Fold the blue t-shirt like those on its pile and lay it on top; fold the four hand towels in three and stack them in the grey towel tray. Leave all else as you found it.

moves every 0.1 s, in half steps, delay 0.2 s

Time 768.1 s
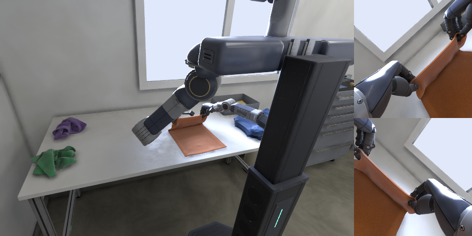C527 R549648550476592532445460573000t517543623i522554626m503548625r487547621l472549609e627616455 L500648529498592540504540408000t516460624i522448626m504451626r487453622l472451610e473600412

R515528468504502504500 L513526464506500500500
R513528468504500504500 L513530466506500500500
R513528468504500502500 L513530468506502500500
R514530470504502502500 L511530468504502500500
R510530474504502502500 L510530472504500502500
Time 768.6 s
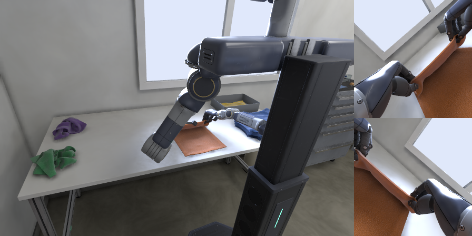C527 R553656541473589536447455572000t517543623i522554626m503548625r487547621l472549609e621618438 L504656520499589545503545411000t516460624i522448626m504451626r487453622l472451610e484609399

R510528478504500502500 L510530476
R510524482 L508524480502502500500
R508518486502500500500 L506518486
R504510492
hold
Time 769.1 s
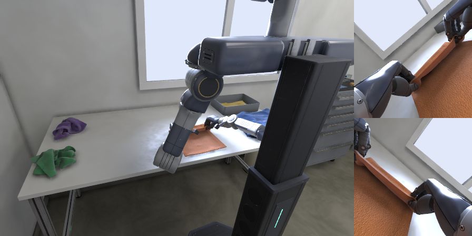C527 R555663536472588538449453571000t517543623i522554626m503548625r487547621l472549609e614617429 L507663514499588547502547412000t516460624i522448626m504451626r487453622l472451610e494613392

hold
hold
hold
R506498494 L500498496502500500500
R510498488
R510496486 L500496496
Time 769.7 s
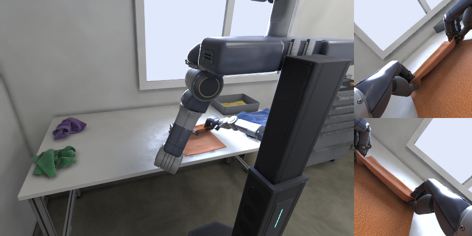C527 R556663535472588538449453571000t517543623i522554626m503548625r487547621l472549609e614617428 L506663514499588548502548412000t516460624i522448626m504451626r487453622l472451610e494613392

R508496488 L498496498
R506498492 L498498498
hold
hold
hold
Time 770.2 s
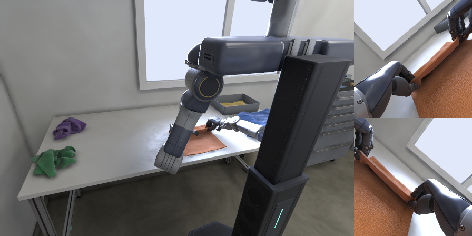C527 R557663533472588538448453571000t517543623i522554626m503548625r487547621l472549609e612616424 L506663514499588548502548412000t516460624i522448626m504451626r487453622l472451610e494613391

Rt503533480i497477488m502491494r500503501l500502501 L500498498t504462478i497524488m501512493r500497501l499498500
Rt500512493i498495496m501505498r500509501l498510502 Lt501484492i499502499m500497498r500491501l498490501
Rt498485500i499514499m501519500r498524501l499521501 Lt499511499i500483500m499477501r499473502l499478501
Rt498473502i499518499m500525501r499524500l501525499 Lt499522500i499482499m500477500r500475500l501477500
Rt498470503i500519499m501520500r501516499l502517498 Lt499527501i499479498m500481499l501486499
Rt499485501i500510500m501511500r502508499 Lt500515501i500488499r501494498l502492499
Rt500497500i500503500m501503500l500503500 Lt500504501i500495500m500497500l501495499
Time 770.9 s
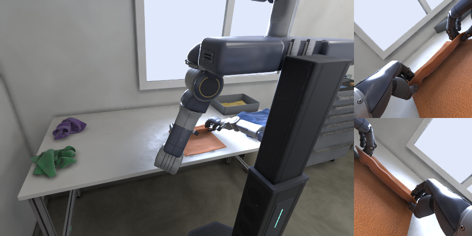C527 R557663533472588539449453571029t515526624i521570625m503569626r486571622l472573610e612616425 L506663514499588548502548412028t515474624i521432626m504429626r487428623l471428610e494613391

Lt500499500
R502498496i500499500 L502498496t500499500i500501500
R504498492 L504498492
R504498490 L504496490
R504496488 L506496490
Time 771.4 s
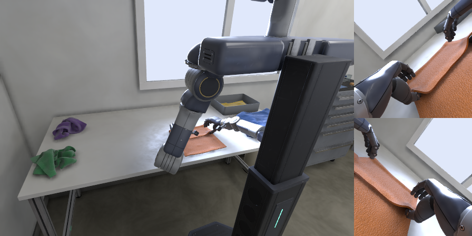C527 R557662533472588539449453571042t515518624i521576625m504575625r488576621l472578610e611616424 L506663513499588548502548412043t515482624i521424625m504424626r488424621l472422609e494613391

R506496490e488496488 L506496488
R504496490 L506496488
R504496490 L504498490
R506498490 L504498490
R506498490 L506496490
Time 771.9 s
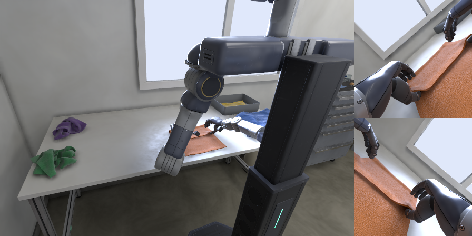C527 R558662530472588538448452571042t515518624i521575625m504575625r488576621l472578610e609615420 L507662511499588548502548412043t515482624i521425625m504424626r488424621l472422609e494612388

R504496488 L506496488
R502496490
hold
L502500498
R502500500
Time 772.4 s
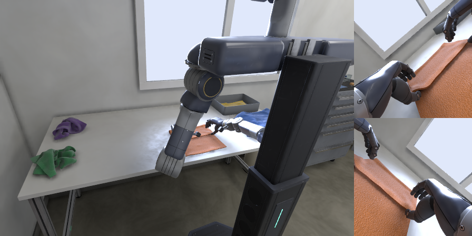C527 R559661528472588539449452571042t515518624i521575625m504575625r488576621l472578610e608614418 L508661509499588548502548412043t515482624i521425625m504424626r488424621l472422609e495612386

L502498498
hold
hold
Re510502502
Re522504506
Re526504506
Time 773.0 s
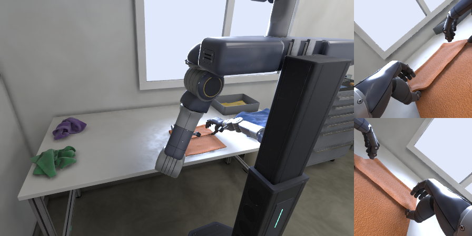C527 R559661528472588538449453571042t515518624i521575625m504575625r488576621l472578610e609614418 L508661509499588548502548412043t515482624i521425625m504424626r488424621l472422609e495612386

Re526504508
R502500498e524504506
Re520502506
R502498498t500499500i500501500m500501500r500501500l500501500e518502504 L502498496t500501500i500499500m500499500r500499500l500499500
R506498488 L504498488498498500500
